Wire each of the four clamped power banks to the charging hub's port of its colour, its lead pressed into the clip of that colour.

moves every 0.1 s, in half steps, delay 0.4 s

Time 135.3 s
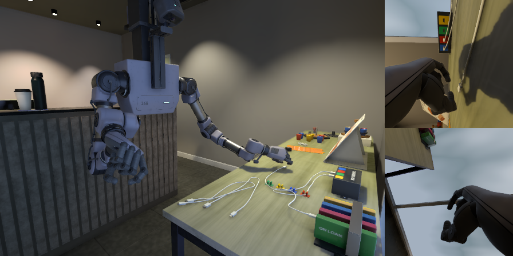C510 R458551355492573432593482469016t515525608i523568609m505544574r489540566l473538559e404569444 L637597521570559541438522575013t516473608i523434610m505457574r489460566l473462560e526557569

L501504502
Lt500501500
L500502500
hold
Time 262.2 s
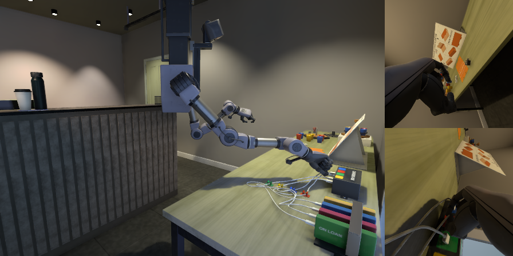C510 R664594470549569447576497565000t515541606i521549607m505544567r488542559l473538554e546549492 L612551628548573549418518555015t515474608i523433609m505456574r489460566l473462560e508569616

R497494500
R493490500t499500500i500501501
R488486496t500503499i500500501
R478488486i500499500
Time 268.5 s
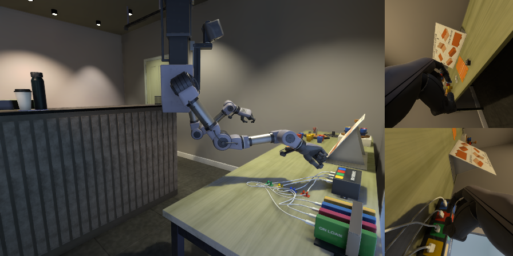C510 R657585470546569444579497561000t516535608i522557609m505544574r489540566l473537559e538556495 L612551628548573549418518555015t515474608i523433609m505456574r489460566l473462560e508569616

R504518499
R502512499m500500499
R500508500
hold
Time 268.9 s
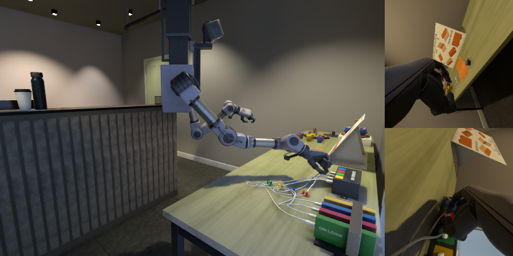C510 R662593470538570439586497551000t516536608i522557610m505544575r489541566l473537560e545550496 L612551628548573549418518555015t515474608i523433609m505456574r489460566l473462560e508569616

R500502500
hold
hold
Rt500502500i500498500
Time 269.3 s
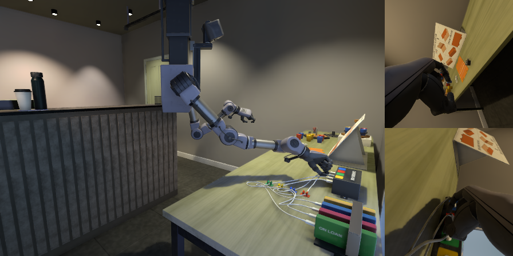C510 R663595470539569439586497551000t516536609i522558610m505544574r489540566l473537560e546549496 L612551628548573549418518555015t515474608i523433609m505456574r489460566l473462560e508569616

Rt500505500i500495500
hold
Rt500504500i500495500
Rt500505499i499494499
hold
Rt500501499i500498499
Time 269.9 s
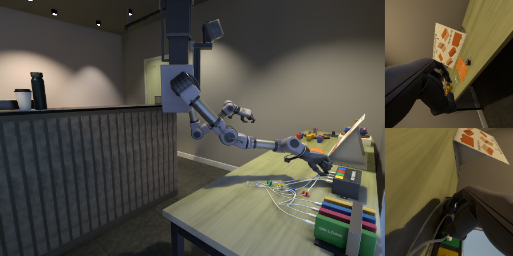C510 R663595470539569439586497551000t515538609i522555610m505544574r489540566l473537560e546549496 L612551628548573549418518555015t515474608i523433609m505456574r489460566l473462560e508569616

Rt501509495i499491494m500500499r500501498l500500499
Rt503517490i499484488m500500497r500500497l500500497
Rt504522486i499480484
Ri499482486m500500497r500500497
Rt504518488m500500497r500500497l500500498
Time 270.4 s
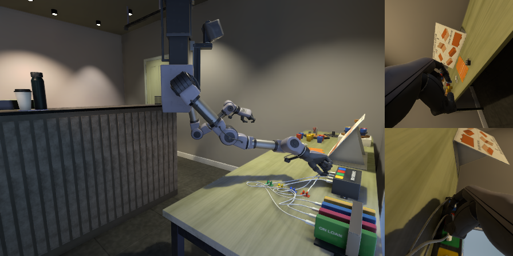C510 R663595470539569439586497551000t515539609i521553611m505544574r489540566l473537560e546549496 L612551628548573549418518555015t515474608i523433609m505456574r489460566l473462560e508569616

Rm500500497l500500498
R502496499m500500497r500500497l500500498
R504492499t505517489m500500497l500500498
R507492495m500500497r500501497l500501498
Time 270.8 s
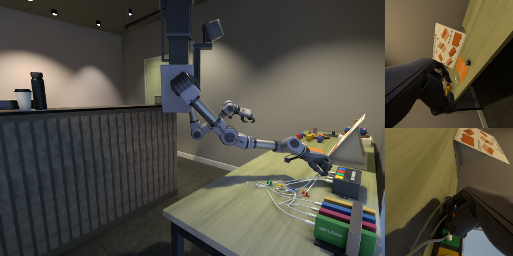C510 R663595470539569439586497551000t515543607i521549608m505544571r489540562l473537557e546549496 L612551628548573549418518555015t515474608i523433609m505456574r489460566l473462560e508569616

R508492494m500500497l500501498
R510492490m500500497r500501498l500501498
R514492488m500501498r500501498l500501498
R514490485m500501498
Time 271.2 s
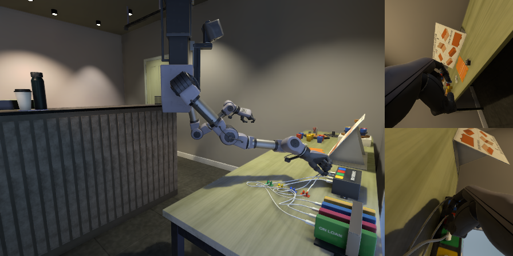C510 R663594470538570439586497551000t514543607i521549608m505544567r489540559l473537554e546549495 L612551628548573549418518555015t515474608i523433609m505456574r489460566l473462560e508569616

R516490484i499484488r500501499l500501499
R518488480r500501499l500501499
R521486478
R522486475r500501500
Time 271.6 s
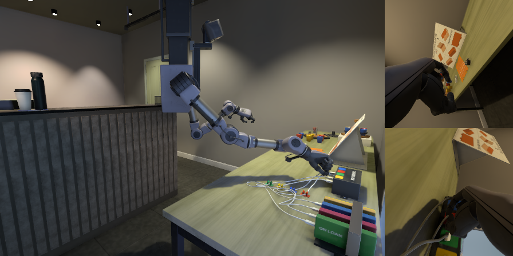C510 R664594469538570440586497551000t514543607i521549608m505544563r488542556l473539552e547548495 L611551629548573549418518555015t515474608i523433609m505456574r489460566l473462560e508569616

hold
R510494493500500500500
hold
hold
